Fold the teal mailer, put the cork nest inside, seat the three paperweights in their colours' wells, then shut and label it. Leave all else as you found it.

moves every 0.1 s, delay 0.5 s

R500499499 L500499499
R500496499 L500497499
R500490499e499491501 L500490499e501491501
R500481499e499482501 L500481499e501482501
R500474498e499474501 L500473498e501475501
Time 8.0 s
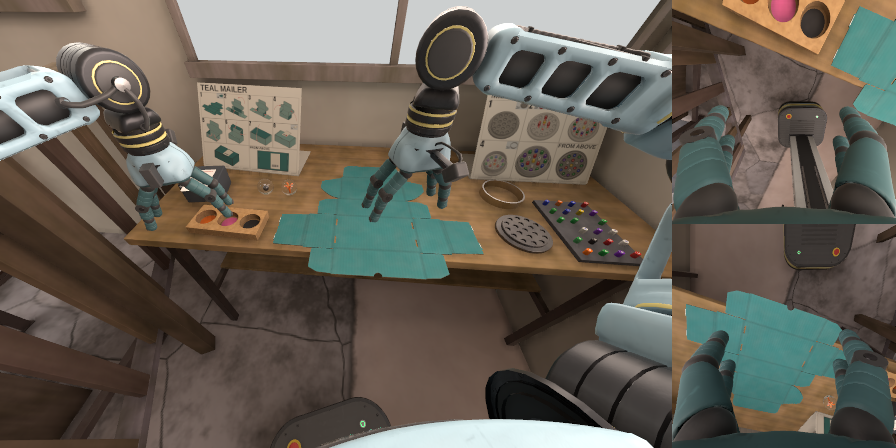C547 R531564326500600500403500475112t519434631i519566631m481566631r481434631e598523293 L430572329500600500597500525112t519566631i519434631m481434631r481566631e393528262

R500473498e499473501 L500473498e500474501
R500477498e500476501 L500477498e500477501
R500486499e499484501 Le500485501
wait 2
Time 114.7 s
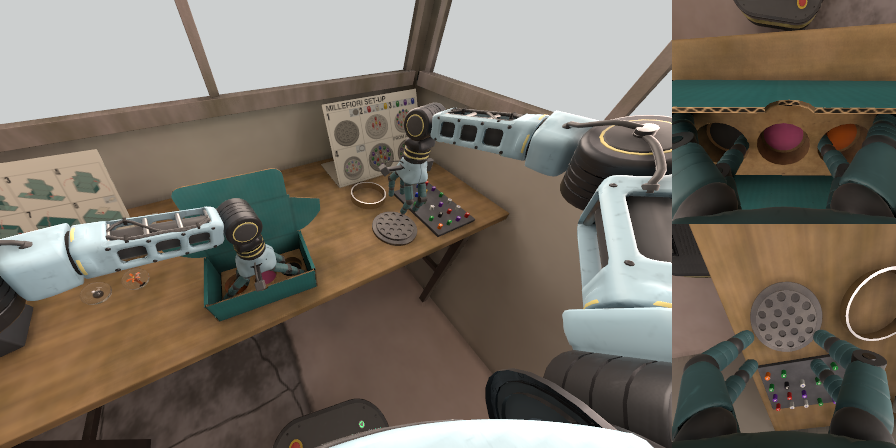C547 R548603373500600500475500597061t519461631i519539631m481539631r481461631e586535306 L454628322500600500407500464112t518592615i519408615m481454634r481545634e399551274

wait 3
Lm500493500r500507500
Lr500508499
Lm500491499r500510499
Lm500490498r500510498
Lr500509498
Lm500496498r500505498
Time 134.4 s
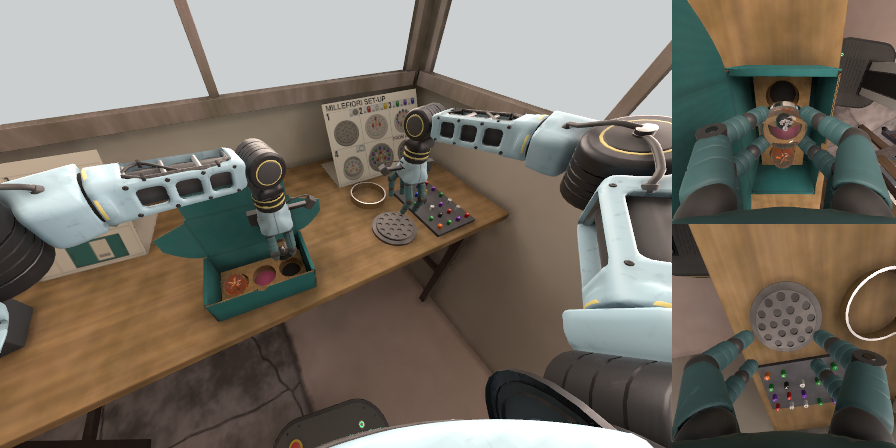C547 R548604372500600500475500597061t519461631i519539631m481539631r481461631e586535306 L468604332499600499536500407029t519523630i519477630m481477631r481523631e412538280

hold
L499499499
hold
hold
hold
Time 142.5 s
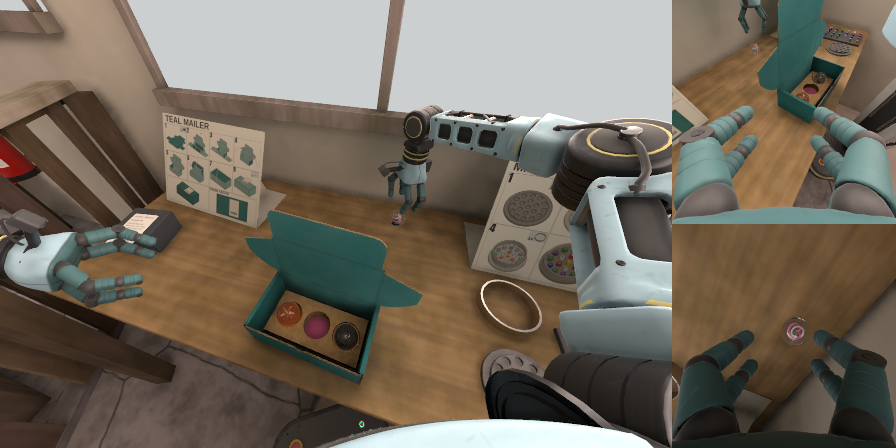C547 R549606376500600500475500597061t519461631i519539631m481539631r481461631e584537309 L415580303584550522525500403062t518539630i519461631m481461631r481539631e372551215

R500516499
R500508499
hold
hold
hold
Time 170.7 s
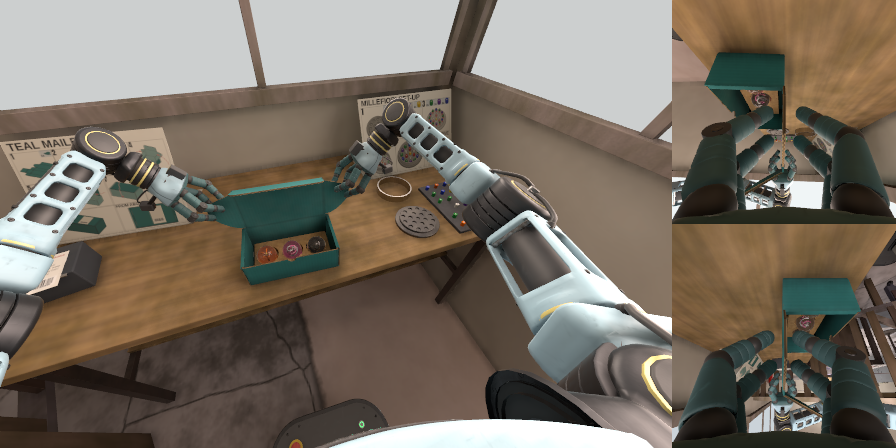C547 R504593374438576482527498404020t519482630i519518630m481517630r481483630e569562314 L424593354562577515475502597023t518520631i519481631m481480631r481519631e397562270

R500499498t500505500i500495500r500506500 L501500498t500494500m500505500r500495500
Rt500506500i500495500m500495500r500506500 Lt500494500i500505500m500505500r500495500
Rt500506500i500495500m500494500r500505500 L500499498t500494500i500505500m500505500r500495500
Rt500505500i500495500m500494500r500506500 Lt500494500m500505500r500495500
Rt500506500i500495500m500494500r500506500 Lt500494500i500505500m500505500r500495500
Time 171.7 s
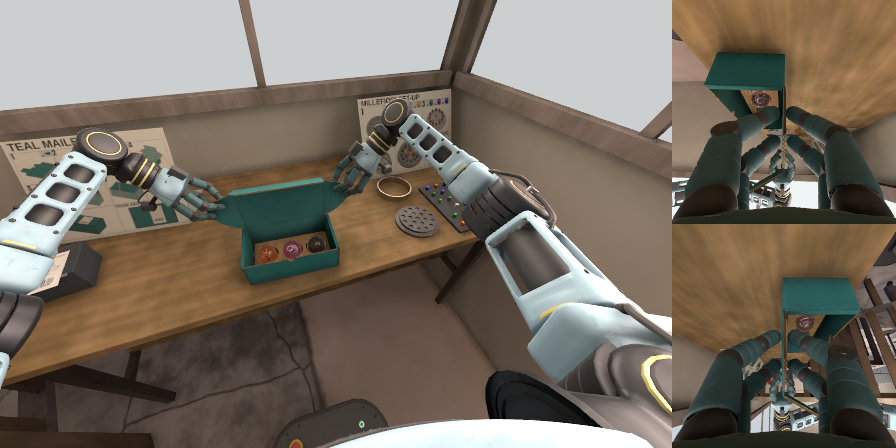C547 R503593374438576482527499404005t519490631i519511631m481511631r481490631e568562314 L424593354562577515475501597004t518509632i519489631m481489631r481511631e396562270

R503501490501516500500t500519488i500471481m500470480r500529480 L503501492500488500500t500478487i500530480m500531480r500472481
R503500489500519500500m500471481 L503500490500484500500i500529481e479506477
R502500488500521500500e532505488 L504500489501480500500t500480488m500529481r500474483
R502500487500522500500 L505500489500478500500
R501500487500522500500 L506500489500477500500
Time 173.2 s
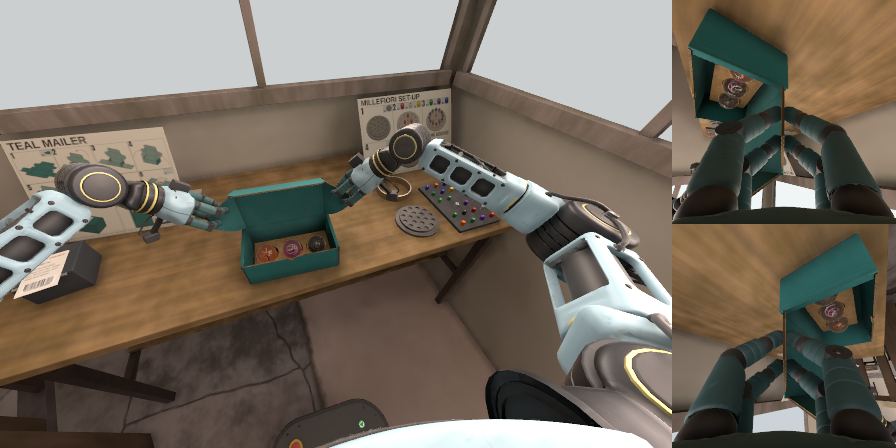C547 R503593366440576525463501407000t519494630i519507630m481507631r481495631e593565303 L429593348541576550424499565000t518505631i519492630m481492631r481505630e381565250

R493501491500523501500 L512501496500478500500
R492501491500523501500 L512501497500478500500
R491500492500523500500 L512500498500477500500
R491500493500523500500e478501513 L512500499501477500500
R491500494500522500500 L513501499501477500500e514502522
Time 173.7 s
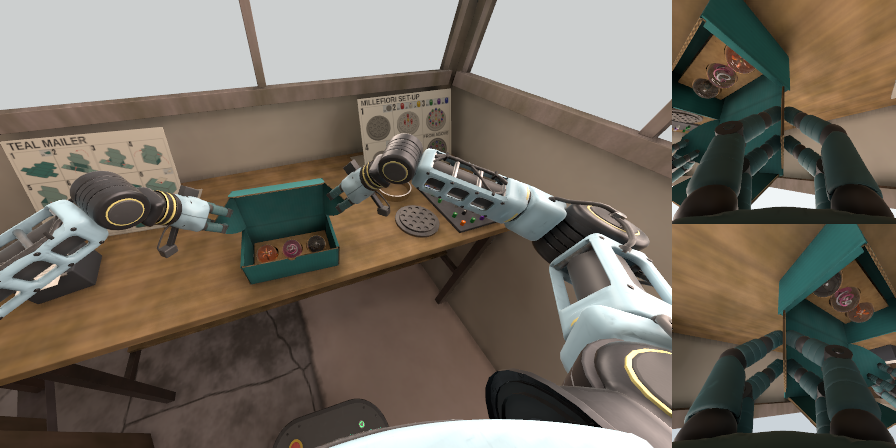C547 R501593362451576543435501424000t519494630i519507630m481507631r481494631e594564302 L432593345523576561407499536000t518505631i519492630m481492631r481505630e379565248

R490500494500522501500 L513501500501478500500
R490500494500522501500 L512500501500478500500
R490500495500523501500 L512500501500478500500
R490501495501522501500 L512501501501479500500
R494503493505515502500 L509504497506486501500
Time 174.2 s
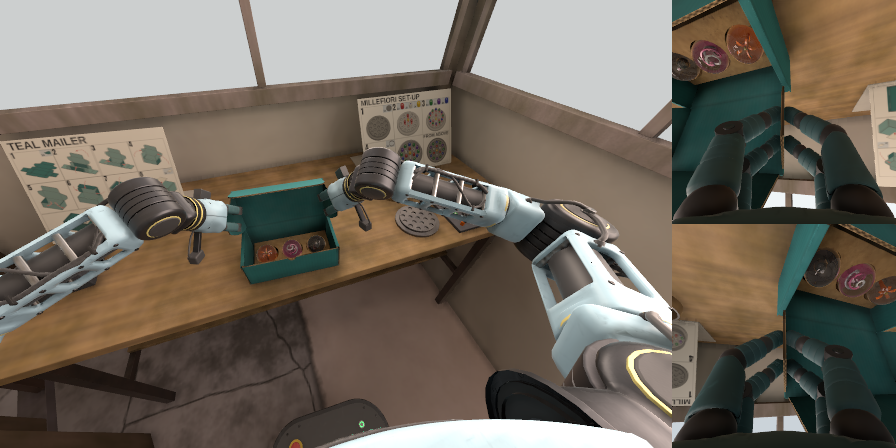C547 R498593359468575558413501450000t519494630i519507630m481507631r481495631e589566306 L436593344502575566400499504000t518505631i519492630m481493631r481505630e383566253

R499506491511506503500 L506507493511493503500
R503510488516501504500 L504510488516499504500
R504513486519499504500 L504513486518501505500
R504515486520499505500t500518490m500471480 L504515486520501506500
R504516487520500505500 L504516487520500506500
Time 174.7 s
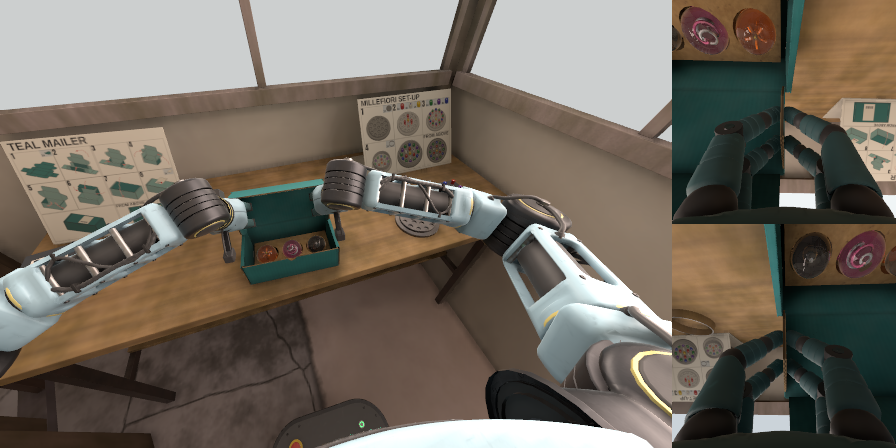C547 R494593357487574566402499481000t519494630i519507630m481507631r481494631e577567311 L440593344481574564404500472000t518505631i519492630m481493631r481506630e390567263

R504517488520500505500 L504517488521500506500
R503517489520500505500 L504518489521500506500
R503518490521500505500 L503519490521500506500
R503519492521500505500 L503520492520500506500e503517492
R502520493521500505500 L502521493520500506500e505517494
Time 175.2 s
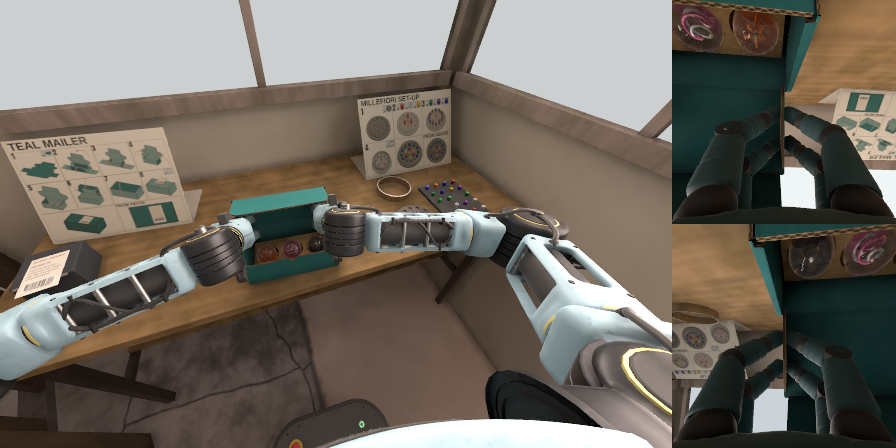C547 R495597353485555582402498483000t519494630i519507630m481507631r481494631e579572309 L442597340475555580405502469000t518505631i519492630m481493631r481505630e389572260

R502518494519500505500 L502519494518501506500
R501508498508500502500 L501509498508501503500
R500495502495500498500e501493504 L500497502495500499500
R499486505485500496500e502483508 L499488506485500497500
R498483507481500495500 L499484507481500496500
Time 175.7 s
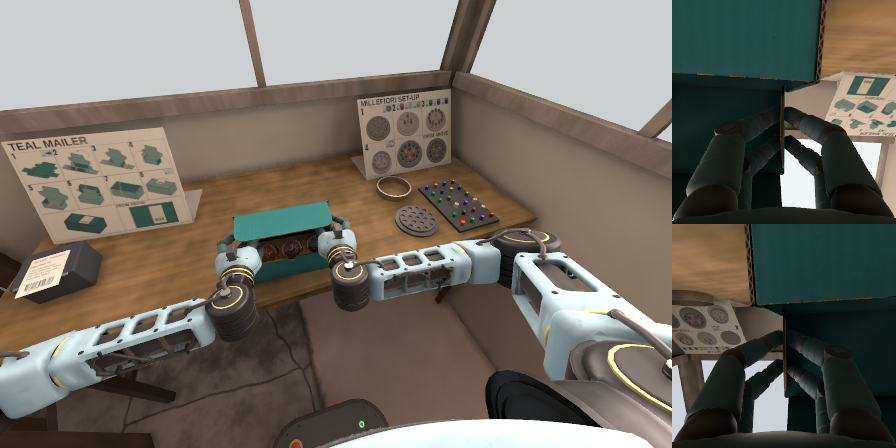C546 R496604349482526595402496482000t519494630i519507630m481507631r481494631e581579305 L443604336472526592405505470000t518505631i519492630m481493631r481505630e389580255

R498485506483500496500 L499486507483500497500
R499489505487499497500 L499490505487500497500
hold
R500497501 L500498501
hold
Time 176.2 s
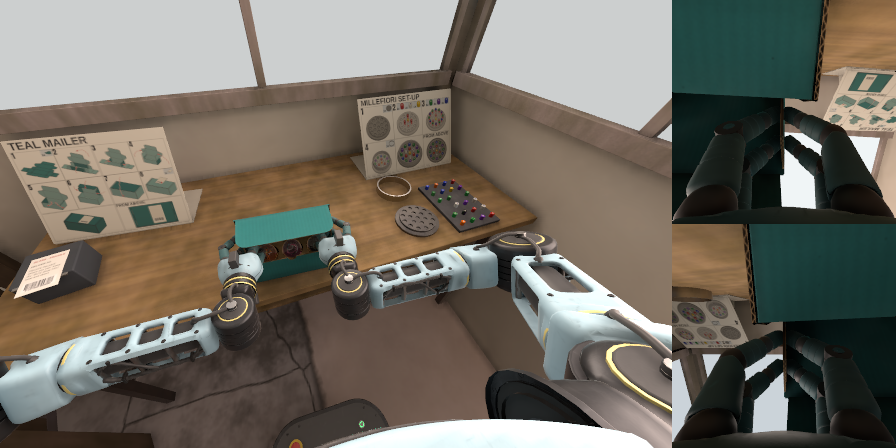C546 R496604349482525595402496482000t519494630i519507630m481507631r481494631e581581304 L443604336472525593405505470000t518505631i519492630m481493631r481506630e389581254

hold
hold
Rt500509496i500485493m500484492r500516492
Rt500499500i500501500m500499500r500501500 Lt501481489i500529480m500529480
Rt500498500i500502500m500502500r500498500
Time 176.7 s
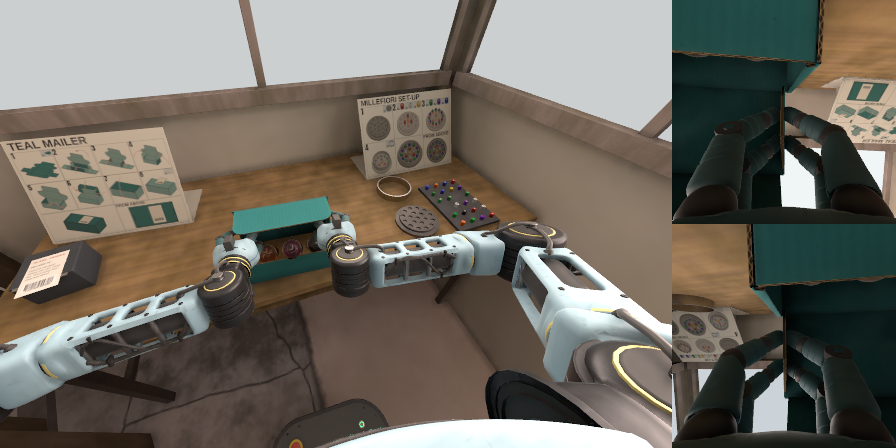C547 R495601350482539590402497482000t519494630i519507630m481507631r481494631e581577306 L443601337473538589405504470000t518505631i519492630m481493631r481506630e389577256

Rt500496500i500504500m500504500r500496500
Rt500490500i500510500m500510500r500489500
Rt500485500i500514500m500515500r500483499
Rt500485500i500510501m500511500r500486500
Rr500493500 L500500500499500500500
Rt500498500i500502500r500499500
Rt500503500
R502497493
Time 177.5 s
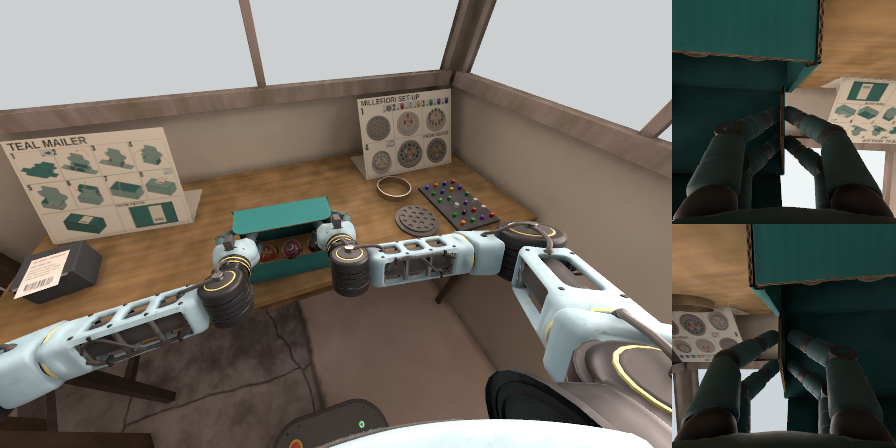C547 R495601350482539590402497482012t519486631i519514631m481514631r481487631e581577306 L443601337473538588405504470000t519505631i519492630m481493630r481506630e389577256

R505492484500499499500
R507488475500498499500
R509486470500498498500
R508488474500498499500
R505492484
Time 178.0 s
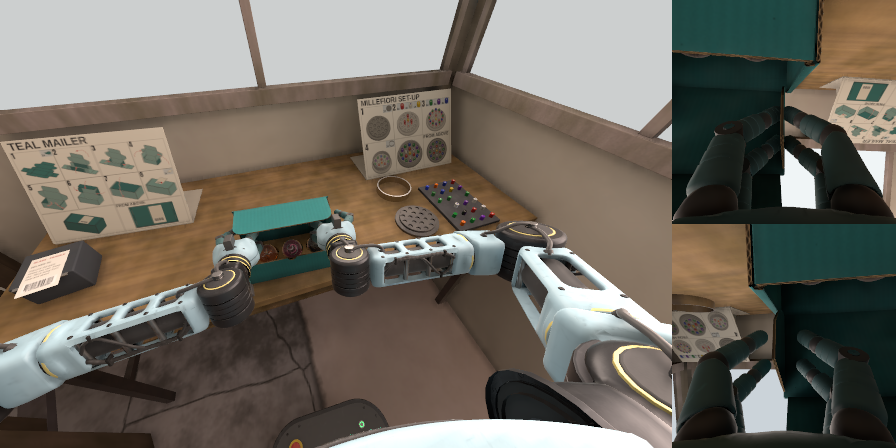C547 R495601350482539590402497482029t519477631i519522631m481522631r481477631e581577306 L443601337473539588405504470000t519505631i519492630m481493630r481506630e389577256

R506496495498495496500
R512497502495488488500
R519495505493481482500
R523494505491476479500
R525493506490475478500
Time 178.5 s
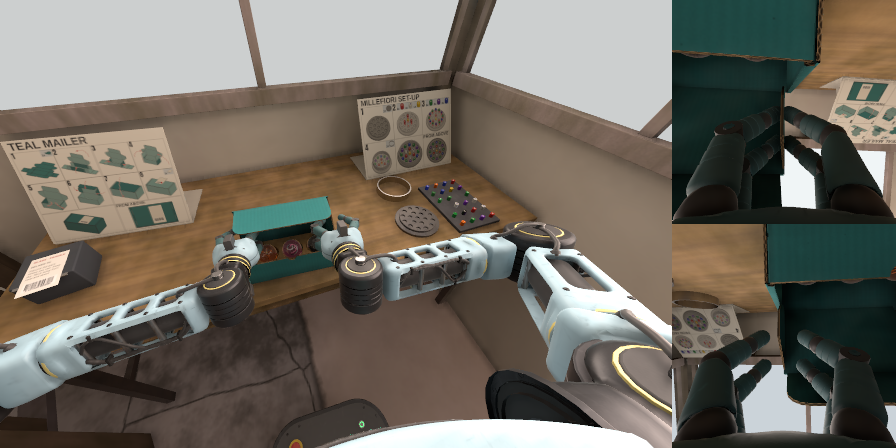C547 R498596340480539590402498479028t519478631i519522631m481522631r481477631e584576305 L443601338473539588405504470000t519505631i519492630m481493630r481506630e389577256

R524493506489475478500
R524493507489475478500
R523493507489475479500
R517488510488475479500
R504476514486475481500
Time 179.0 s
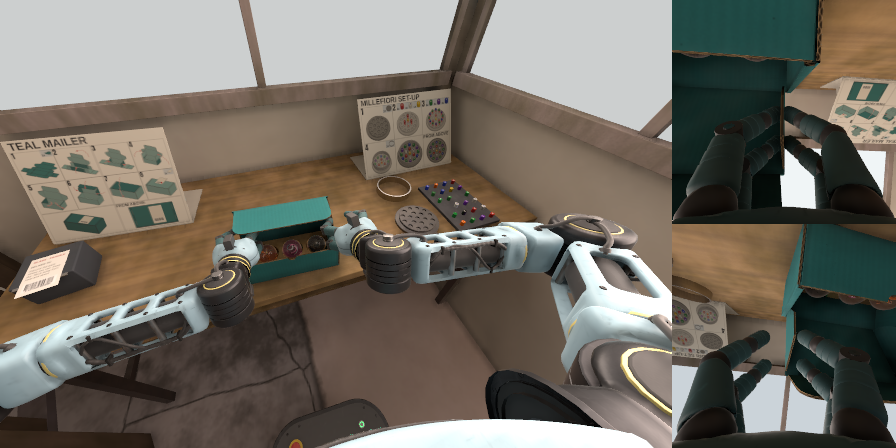C547 R504595341471552580411515458028t519478631i519522631m481522631r481478631e594568301 L443601337473539588405503470000t519505631i519492630m481493630r481506630e388577256

R492466517484475482500
R485460518482475482500e463477534 Le500501500
R483459518481475482500
R483459518481475482500
R478464515482476483500
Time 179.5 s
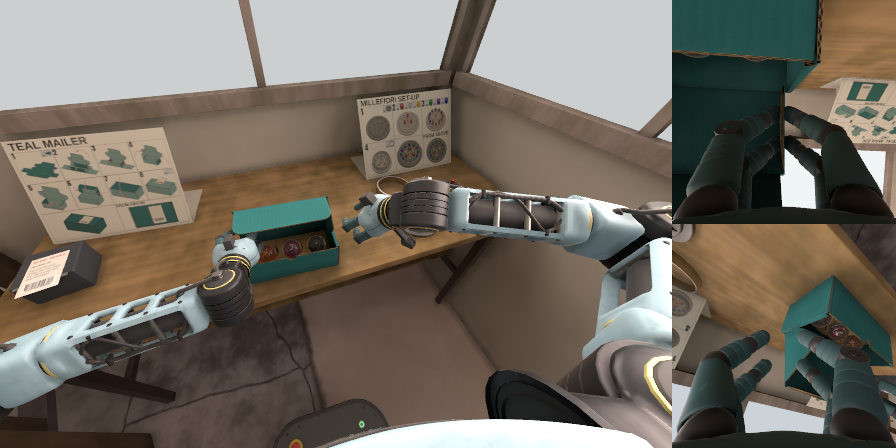C547 R513592344465574558440529426028t519478631i519522631m481522631r481478631e606556293 L442601338473539588405503470000t519505631i519492630m481493630r481506630e388577256

R469473510483476483500
R459485504484477483500
R449496499485478484500
R443503495485479484500
R441506494486480484500
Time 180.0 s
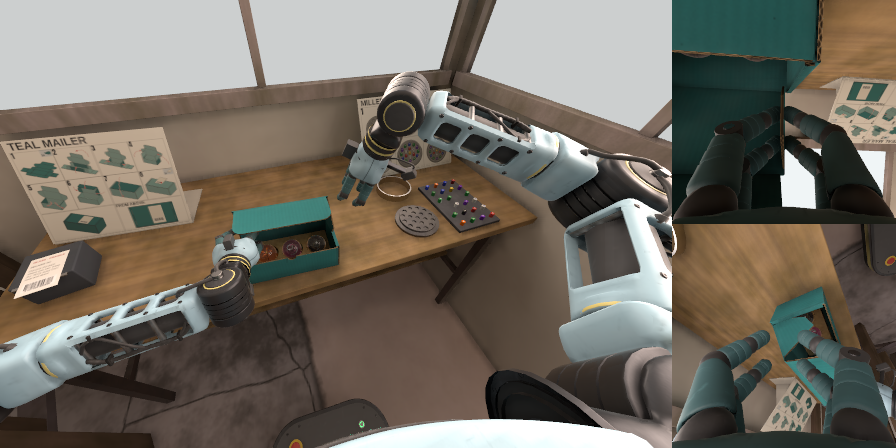C547 R508576352473593523478517404028t519478631i519522631m481522631r481478631e591547306 L443601337473539588405503470000t519505631i519492630m481493630r481506630e388577256

R451512493489483487500
R469521494494490492500 Lt500482490i500530480r500474484
R488528496
R500528497
R503522497e508509505
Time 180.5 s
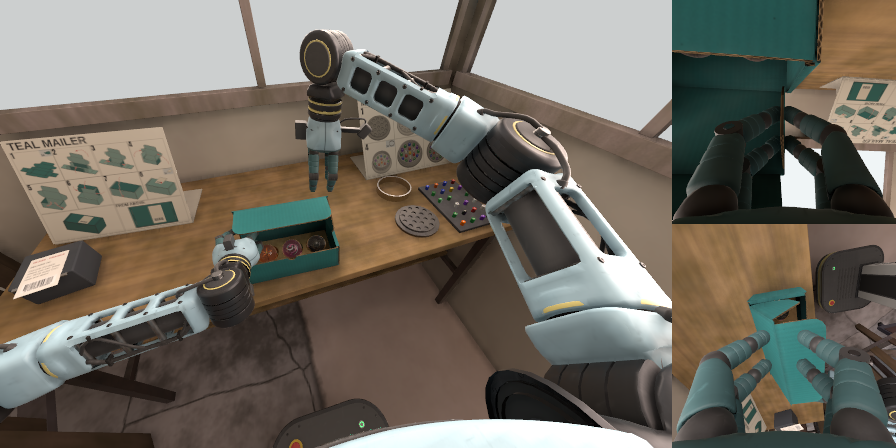C547 R489572352493599491513492401028t519478631i519522631m481522631r481478631e558539315 L443601337473539588405503470000t519505631i519492630m481493630r481506630e389577256

L501500500
hold
R501501499
hold
hold
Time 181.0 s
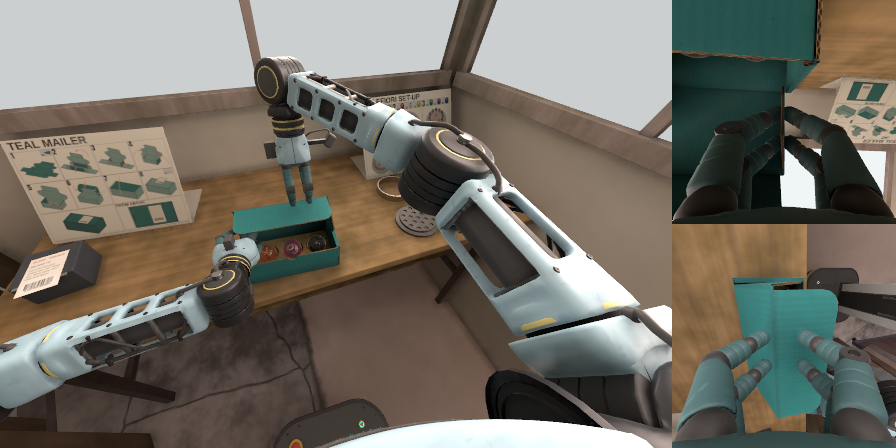C547 R479580350504598483524482404028t519478631i519522631m481522631r481478631e535541313 L443601337473539588405503470000t518505631i519492630m481493630r481506630e389577256

hold
hold
R502500500
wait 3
R502499494501500500500t500495500i500505500m500505500r500495500 Lt500485492i500525484m500524485r500479487
R504499490502500500500t500486500i500515500m500514500r500486500 Lt500494497i500510495m500510495r500492496
R505499487502500501500i500514500 Lt500501500i500499500m500499500r500501500
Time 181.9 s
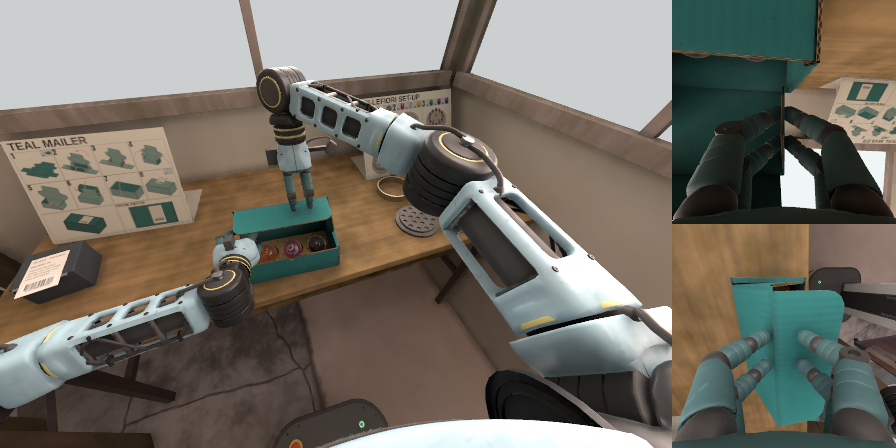C547 R479583350504599483523483404028t519478631i519522631m481522631r481478631e537542314 L443601337473539588405503470000t518505631i519492630m481493630r481506630e389577256

R505500489502500501500 Lt500503500i500497500m500497500r500503500
R503500492t500496500 Lt500504500i500495500m500495500r500504500
Lt500516500i500485500m500485500r500515500
Lt500518499i500487500m500487500r500516500
Lt500516498i500492500m500491500r500511500
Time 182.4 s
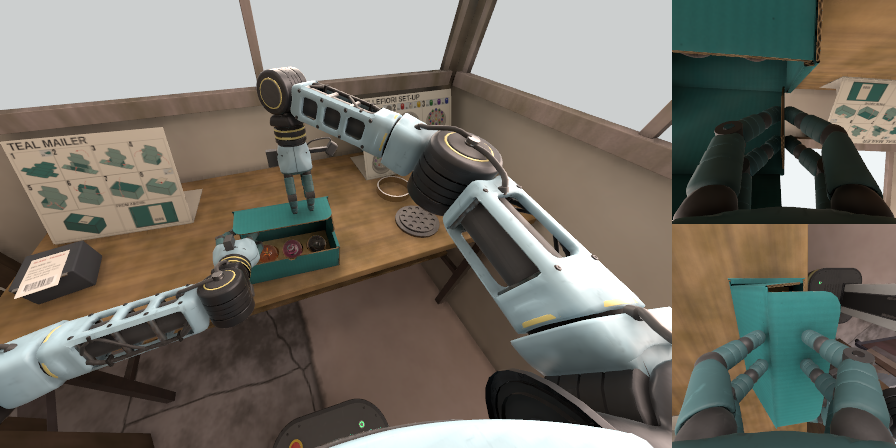C547 R480583349504599485523484404043t519470631i519529631m481529631r481471631e539542314 L443601337473539588405504470000t518506631i519492630m481492630r481506630e389577256

Lt500506499r500504500
R501499499 L501498497t500499500
L503494487500501501500t500496501
L506490476501502502500t500496501
L509487467501503502500
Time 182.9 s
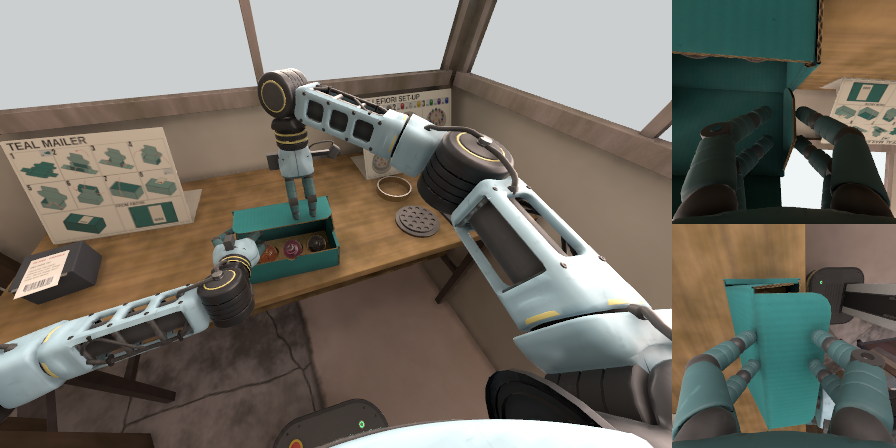C547 R480583346503599486523486404056t519463631i519536631m481536631r481464631e543543315 L443601337473539588405503470027t518523631i519479631m481479631r481520631e389577255

L509486466
L507490476501501501500
L501495487
L486499492e487491486
R501501499501500500500 L469501493500501500500
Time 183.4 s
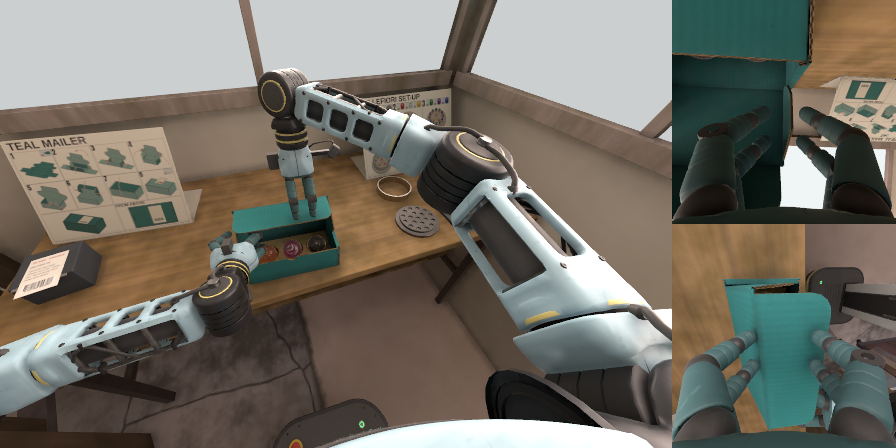C547 R480583346503599486523486404057t519463631i519536631m481536631r481464631e543542315 L444599332474539589404502471028t518523631i519478631m481478631r481522631e388577254

R500508499503500501500 L456501496500503500500
R500515499506500502500 L451501502500505500500
R500520500508500502500 L451501508500507500500
R502521500509500502500 L450501510500507499500
R502520500508500502500 L447499504502500492500
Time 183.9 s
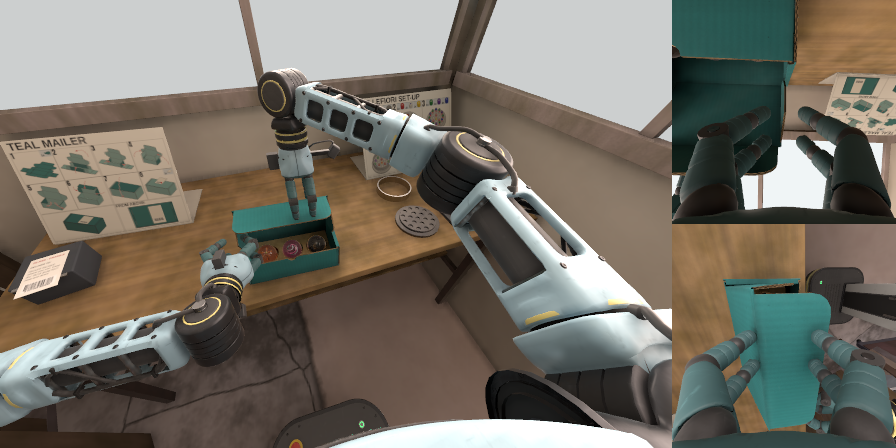C547 R480583346503599486523486404057t519463631i519536631m481536631r481463631e543542315 L443596325475537589404502473028t518522631i519478631m481478631r481522631e386577251

R502519499508500502500e514505501 L442496496504492484500
R502519498509500503500t500501500 L439495490505485477500
R502519498510500503500i500498500m500498500r500501500 L438494488505482475500
R502520498511500503500 L437494488505481474500
R502521497511500503500m500497500 L438494488505481474500
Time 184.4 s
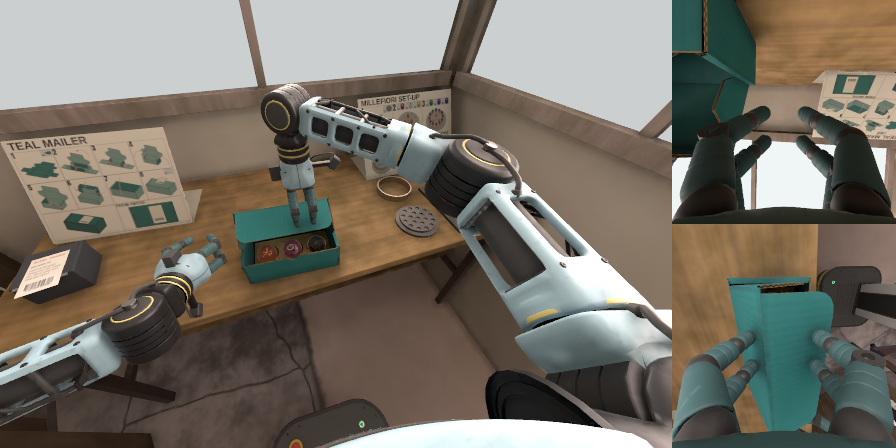C547 R480589347501600496524496403058t519463631i519537631m481538631r481463631e547545316 L423597327483538591402503480028t518522631i519478631m481478631r481522631e375566231

R502520496513500504500 L437494488506481474500
R503519494515500504500r500502500 L438493488506481475500
R504518492516500504500i500498500m500497500 L437493487505481475500
R504516491514500504500t500501501i500498501 L438493487505481475500
R503513492509500503500 L438494488505481474500
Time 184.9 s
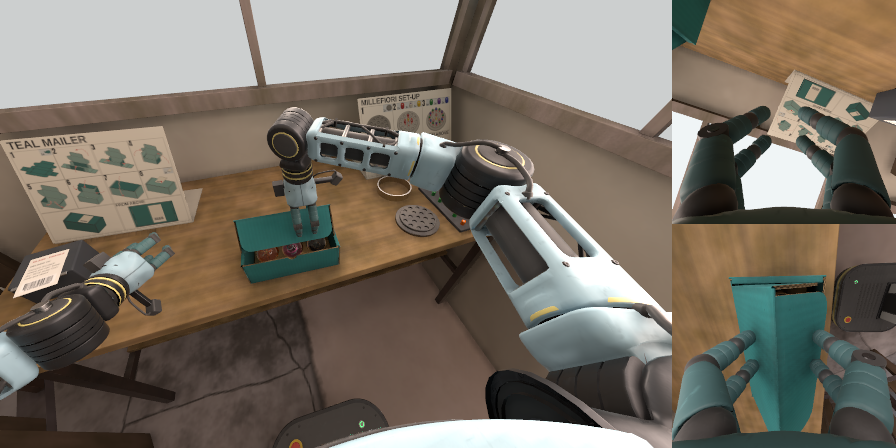C547 R480596347498599510524511403058t519463631i519538631m481538631r481463631e553547317 L396595324476539589415536461028t518522631i519478631m481478631r481522631e372556212

R503510494503500501500i500498501 L439495487505480474500
R502507496495500498500 L443500484505480473500
R502505497487500496500i500497500m500497500 L449507479506479472500
R502504497482500495500t500505499i500492498m500492499r500508499 L455514475506478471500e503498490
R502504497479500495500t500506499i500491498m500491499r500510499 L459520472506478471500
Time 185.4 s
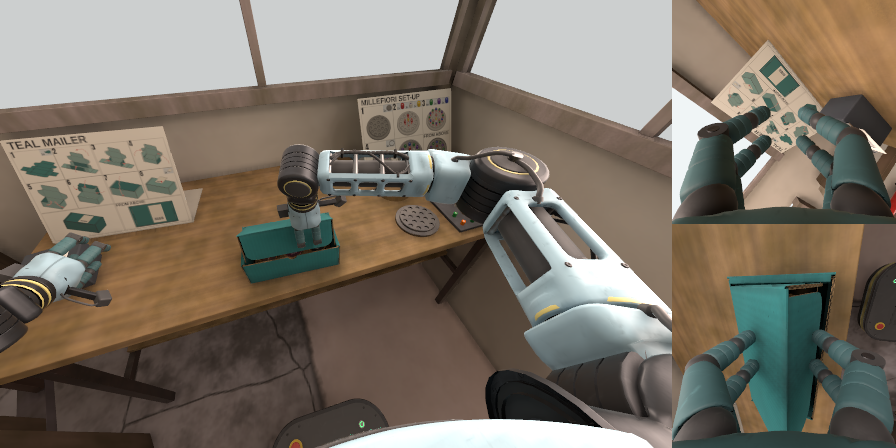C546 R481603345492595531523532408058t519463631i519537631m481537631r481463631e560549317 L369593319468543584448566446028t518522631i519478631m481478631r481522631e374548201

R502505497480500496500t500507499i500491498m500491499r500510499 L464528472505481475500
R502506496482500496500i500494499 L469535473504485480500
R502507496487500497500i500495500m500495500r500508500 L480527480502491488500
R502509496t500504500i500497500m500497500r500506500 L490514489
R502510496t500503500i500499500m500498500r500504500 L498504496500498499500
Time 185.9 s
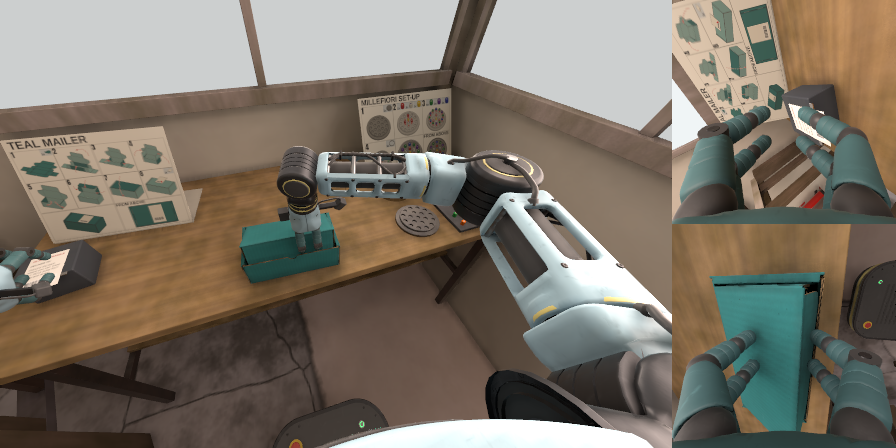C547 R481606343496598520523521405054t519464631i519534631m481534631r481464631e560551317 L345596311463552577498582443028t518522631i519478631m481478631r481522631e376546196

R502510497m500499500r500503500
R502508498t500499500i500503500m500503500r500499500
R502506499i500504500m500504500
R502504499m500504500r500498500
Rt500499500m500503500
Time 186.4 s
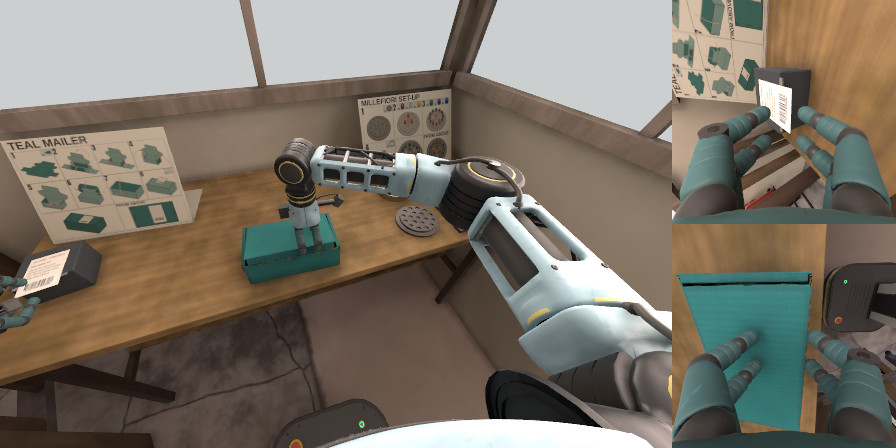C547 R482608341500600501524501403049t519466631i519531631m481531631r481467631e555553317 L335607303463557573526582449028t518522631i519478631m481478631r481522631e377546195

Ri500502500
hold
Rr500498500
hold
hold
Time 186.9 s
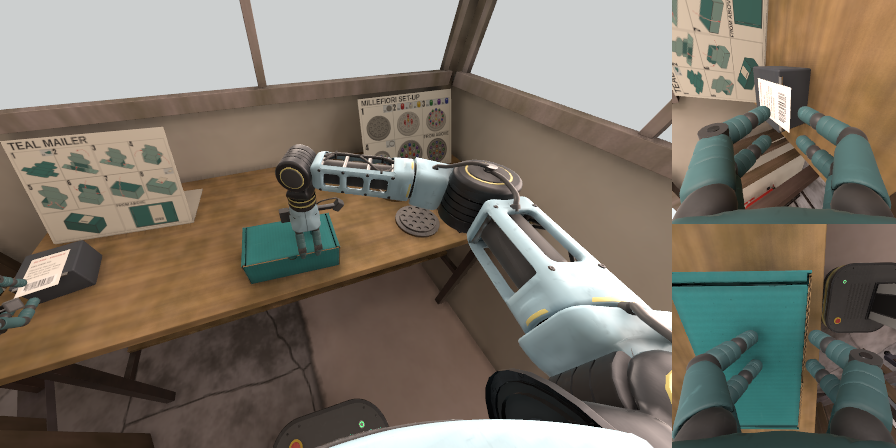C546 R482611341500600501524501403052t519465631i519534631m481534631r481466631e555555317 L335607303463557573526582449028t518522631i519478631m481478631r481522631e376546195

Rm500501500
L502499500
hold
hold
L502499500
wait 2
R502486500t500499500 L498508504t500498500i500503500m500503500r500498500
R504473502t500498500i500502500m500502500r500498500 L494517509t500491497i500513496m500513496r500487496
R515469515t500497500i500503500m500503500r500497500e507484500 L490522514t500497499i500504499m500504499r500496499
R527475530 L488521517t500490497i500514495m500514495r500485495
R537482541 L487514521t500500501i500501501m500501501r500499501
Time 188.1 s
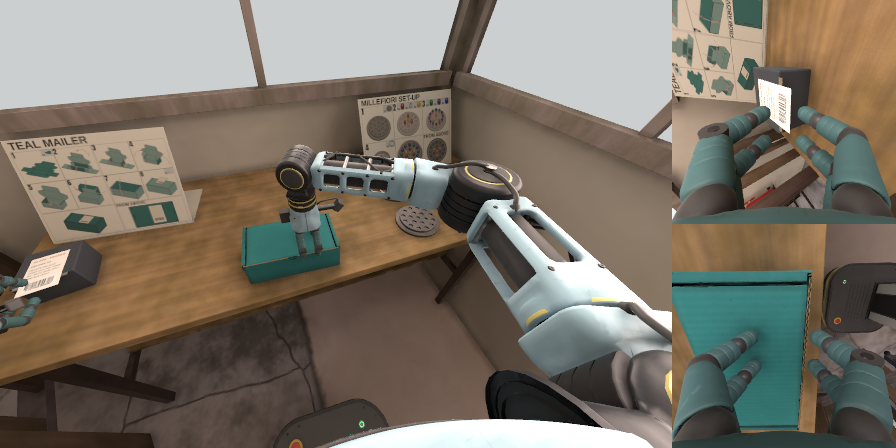C547 R482611341500600501524501403053t519465631i519535631m481535631r481465630e555555317 L335607303463557573526582449028t518522631i519478631m481478631r481522631e376546195

R542485546 L488508524t500495499i500509498m500509498r500492498
R543486546 L492502518t500506502i500491503m500492503r500509503
R540486544 Lr500508503
R529490530 Lm500491503
hold
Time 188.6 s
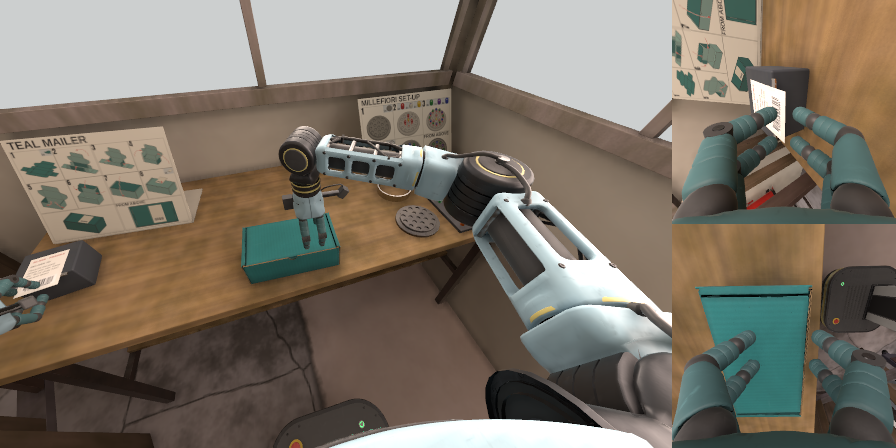C547 R486603345500600500524500403058t519463631i519537631m481537631r481463630e558550317 L332613307463557573526582449014t518516629i519486629m481486629r481514629e375550200

L501499499
R501499500
hold
hold
Rt500512500i500488500m500488500r500512500 L501499500t500496501i500504501m500505500r500495500
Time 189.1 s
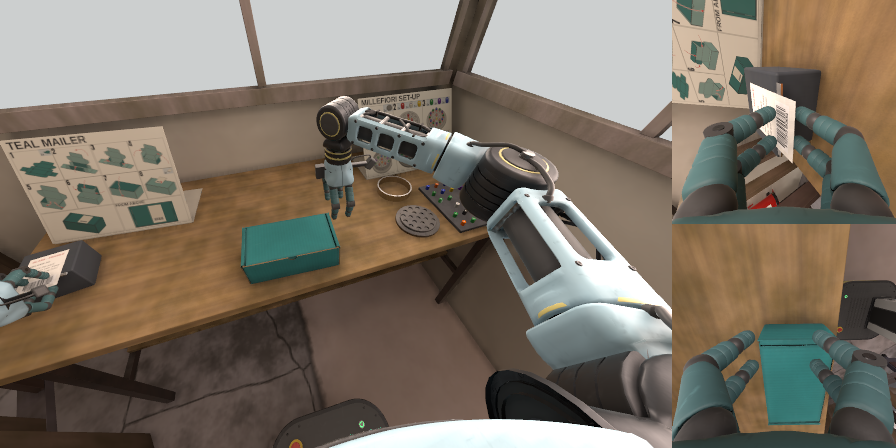C547 R502597363500600499524499403059t519462631i519538631m481538631r481462630e563548316 L328615314463557573526582449020t518518631i519483630m481483630r481517631e373553207

hold
Rt500512500i500488500m500488500r500512500 Lt500495500i500504500m500505500r500494500
Rt500512500i500488500m500488500r500511500 Lt500494500i500506500m500505500r500494500
Rt500511500i500489500m500488500r500511500 Lt500494500i500506500m500505500r500494500
Rt500510500i500489500m500489500r500511500 Lt500494500m500505500r500494500
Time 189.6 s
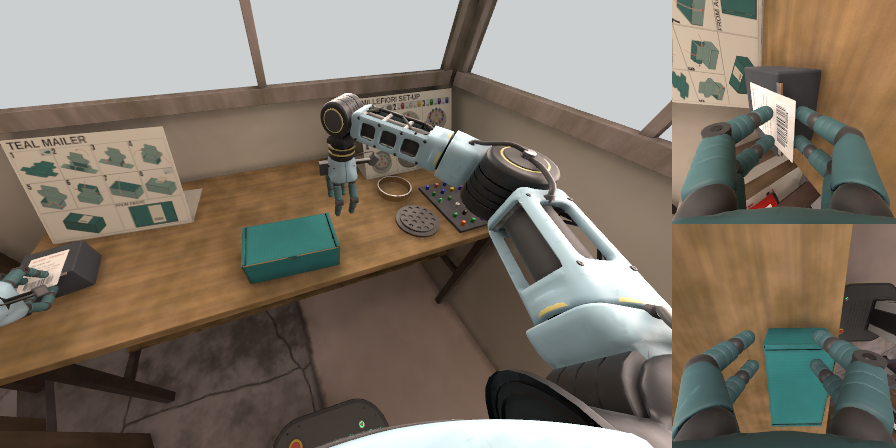C547 R503596364500600500524500403059t519462631i519538631m481538631r481462630e563548316 L328615314463557573526582449022t518519631i519481631m481481631r481519631e373553207

Rt500503499i500495499m500495499r500505499 Lt500494500i500506500m500505500r500494500
Rt500503500i500497500m500496500r500503500 Lt500494500i500506500m500505500r500495500
Rt500502499i500497499m500496499r500503499 Li500506500m500501500
Rt500506498i500492497m500491497r500508497 L501499499t500497498i500506497m500506497r500494497
Rt500500501i500499500m500499500r500501500 L502499497t500494496i500511494m500512494r500489494
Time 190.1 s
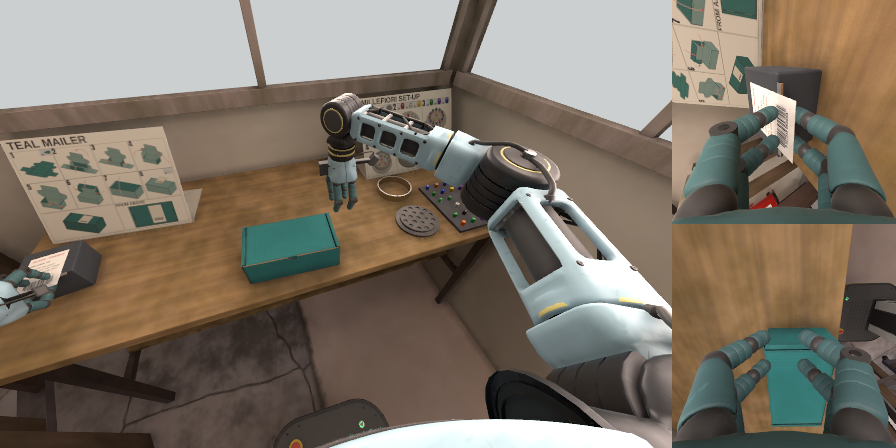C547 R503596364500600500524500403024t519481631i519521631m481521631r481478631e563548316 L328615314463557573526582449008t518511632i519487631m481488631r481511631e373553207

Rt500502500i500495499m500495499r500504499 L504497494t500491494i500516491m500516491r500484491
Rt500498501i500502501m500501501r500498501 L506495490m500515492r500485492
R502499498t500499501i500502502m500503502r500498502 L509489486t500492496r500486493
L510472483i500515492r500488493
Ri500502501m500503501 L510453485t500494497i500515492m500515493r500489494
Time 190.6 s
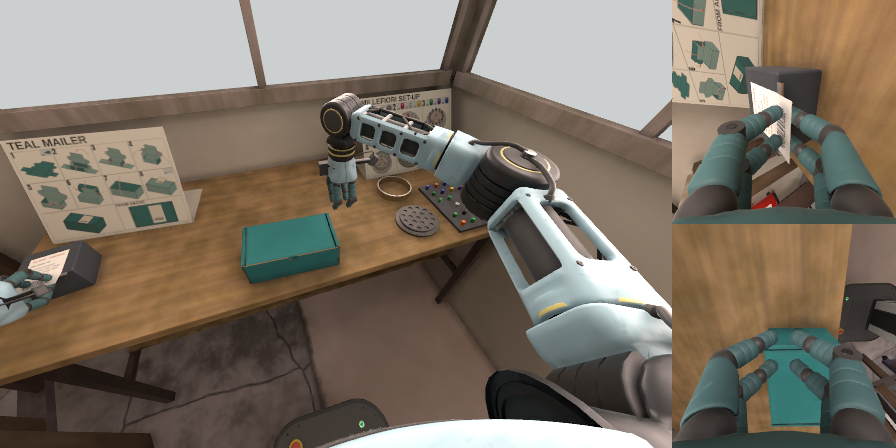C547 R503596364500600500524500403010t519487630i519513630m481513630r481486630e563548316 L328615314463557573526582449000t518506632i519491632m481491632r481507632e373553207

L514444491
L522444497
L536453505501502500500
L549465511
L558479517502503500500
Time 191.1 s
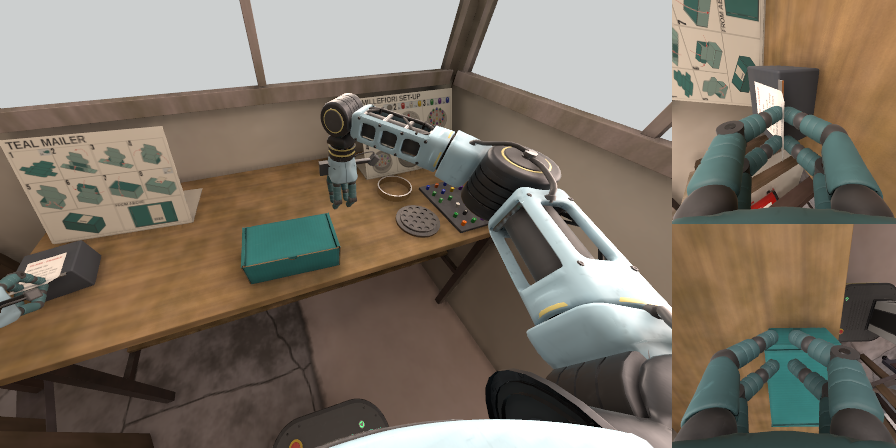C547 R503596364500600500524500403011t519486631i519513631m481512631r481486631e563548316 L330612310462557573526582449000t518504630i519492631m481492631r481504630e374551202

L562489521502503501500
L563496523503504501500
L562498522503504501500
L563499522503504501500
L563499522503503501500
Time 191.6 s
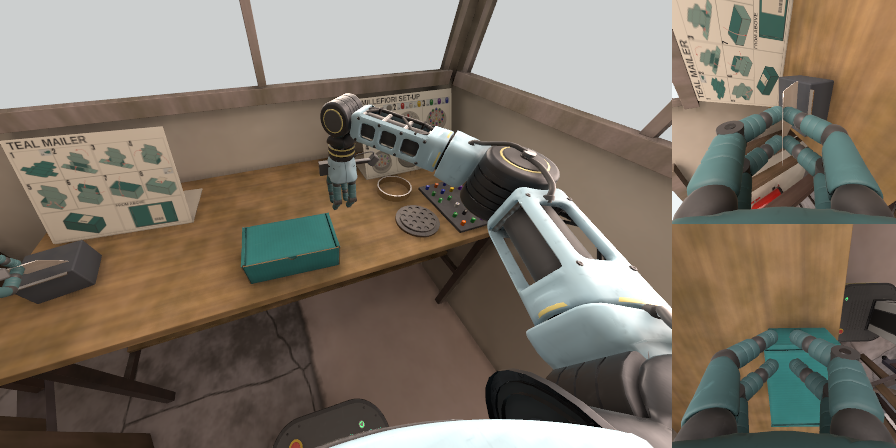C547 R503597364500600500524500403011t519486631i519514631m481514631r481486631e563548316 L340591309463557573525582449000t518505630i519493631m481493630r481504630e376545195

L563499522503503501500
L562499522503503501500
L562500522503504501500e495516544
L563500521503504501500
L563500519503504501500
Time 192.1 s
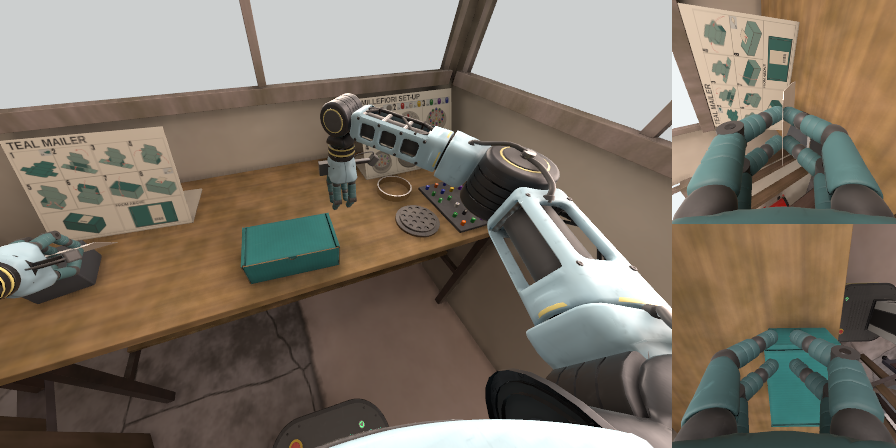C547 R503597364500600500524500403011t519486631i519514631m481514631r481486631e563548316 L366589318466554577522584451000t518505630i519493631m481493630r481504630e374548201

L564501517502504501500
L564501516502504501500
L565502515503503501500
L565503513503503501500e519519556
L565504512503503500500e525518556
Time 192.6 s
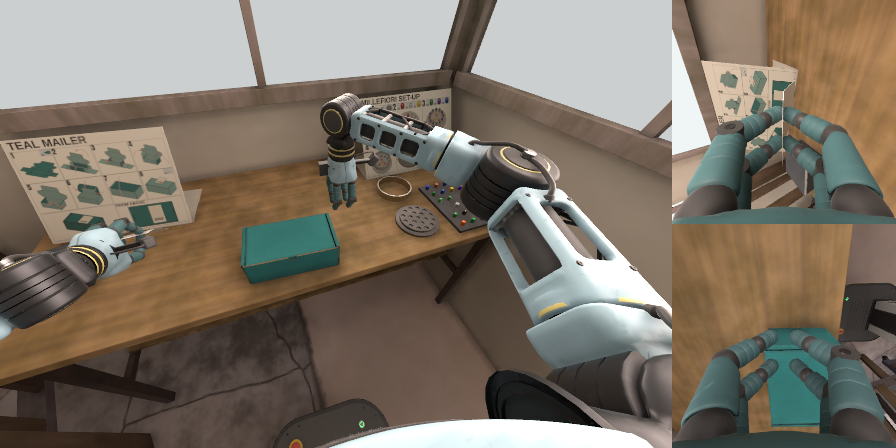C547 R503597364500600500524500403011t519486631i519514631m481514631r481486631e563548316 L393589328468550581519587454000t518505630i519493631m481493630r481504630e372555217

L565503511503504501500e529516554
L565503510503504501500e534516552
L565503510502504501500
L565503510502503501500
L565504510502503501500
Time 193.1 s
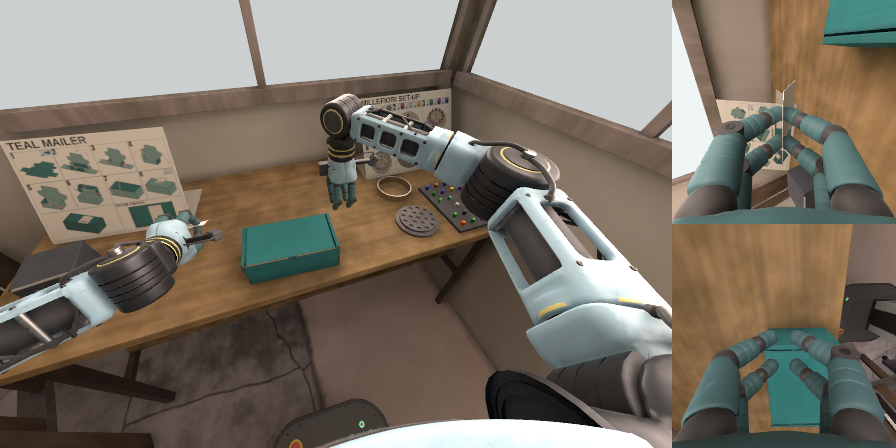C547 R503597364500600500524500403011t519486631i519514631m481514631r481486631e563548316 L420590335472547584515588456000t518505630i519493631m481493630r481504630e376564240

L565504509503504501500e548510539
L564504509e551508535
L561503509e552505531
L543502506
L523501502
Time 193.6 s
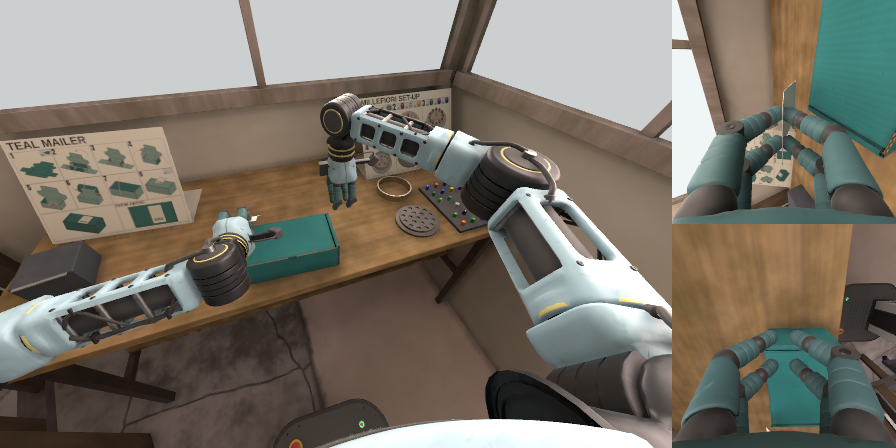C547 R503597364500600500524500403011t519486631i519514631m481514631r481486631e562548316 L447591340475543587512590458000t518505630i519493631m481493630r481504630e391571262

hold
Lt500494498
hold
hold
hold
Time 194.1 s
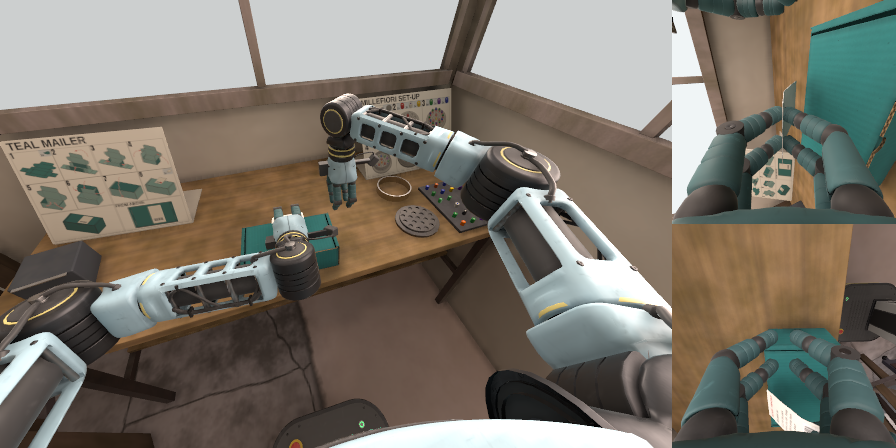C547 R503597364500600500524500403011t519486631i519514631m481514631r481486631e562548316 L473593344477541588510591460000t518505630i519493631m481493630r481504630e412575276

L499499499
R499499498 L498500499
hold
L498500499
hold
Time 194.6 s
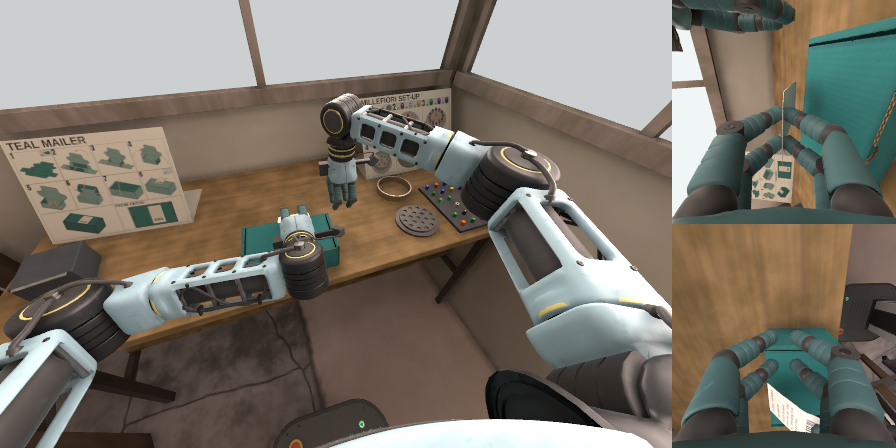C547 R503597364500600500524500403011t519486631i519514631m481514631r481486631e562548316 L475593344478541588510591460000t518505630i519493631m481493630r481504630e413575277

hold
hold
L500505496
L501511494
L501515493500501500500
